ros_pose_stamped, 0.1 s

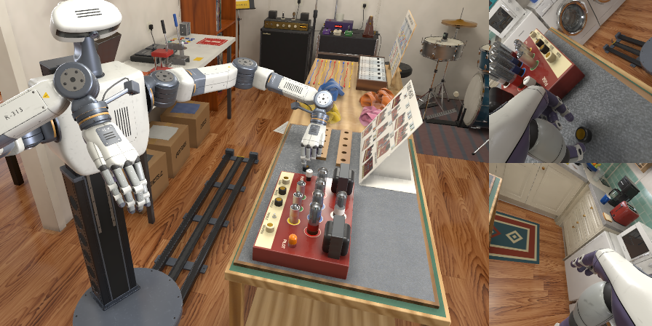R 524 -167 334, 0 0 -100, 100 0 0, 96, tips 15 -12 123, 21 106 124, 4 106 125, -13 107 122, -28 104 102. L 423 587 55, 1 1 -100, -36 93 1, 21, tips 15 -22 125, 15 -72 126, 7 -44 74, -10 -40 66, -21 -39 60. Base. Camera 1146 -461 788, -61 61 -51, 70 71 2
right_pose: {position: {x: 0.5238, y: -0.1669, z: 0.3344}, orientation: {x: -0.707, y: -0.707, z: 0.000, w: 0.000}}
right_gripper: {position: 0.0960}
right_thumb: {thumb_x: 0.0149, thumb_y: -0.0120, thumb_z: 0.1231}
right_index: {index_x: 0.0211, index_y: 0.1056, index_z: 0.1242}
right_middle: {middle_x: 0.0040, middle_y: 0.1063, middle_z: 0.1253}
right_ring: {ring_x: -0.0125, ring_y: 0.1067, ring_z: 0.1216}
right_little: {little_x: -0.0281, little_y: 0.1044, little_z: 0.1022}
left_pose: {position: {x: 0.4225, y: 0.5867, z: 0.0554}, orientation: {x: -0.181, y: 0.983, z: 0.004, w: 0.008}}
left_gripper: {position: 0.0214}
left_thumb: {thumb_x: 0.0146, thumb_y: -0.0215, thumb_z: 0.1246}
left_index: {index_x: 0.0151, index_y: -0.0722, index_z: 0.1258}
left_middle: {middle_x: 0.0065, middle_y: -0.0436, middle_z: 0.0744}
left_ring: {ring_x: -0.0099, ring_y: -0.0402, ring_z: 0.0658}
left_little: {little_x: -0.0215, little_y: -0.0387, little_z: 0.0597}
base: {forward: 0.0000, left: 0.0000, turn_left: 0.000}

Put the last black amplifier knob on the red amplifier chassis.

right_pose: {position: {x: 0.5238, y: -0.1668, z: 0.3343}, orientation: {x: -0.707, y: -0.707, z: 0.000, w: 0.000}}
left_pose: {position: {x: 0.4232, y: 0.5861, z: 0.0414}, orientation: {x: -0.177, y: 0.984, z: 0.000, w: -0.001}}
left_thumb: {thumb_x: 0.0145, thumb_y: -0.0209, thumb_z: 0.1240}
left_index: {index_x: 0.0150, index_y: -0.0719, index_z: 0.1257}
left_middle: {middle_x: 0.0065, middle_y: -0.0432, middle_z: 0.0748}
left_ring: {ring_x: -0.0099, ring_y: -0.0402, ring_z: 0.0656}
left_little: {little_x: -0.0212, little_y: -0.0386, little_z: 0.0597}
base: {forward: 0.0000, left: 0.0001, turn_left: 0.000}
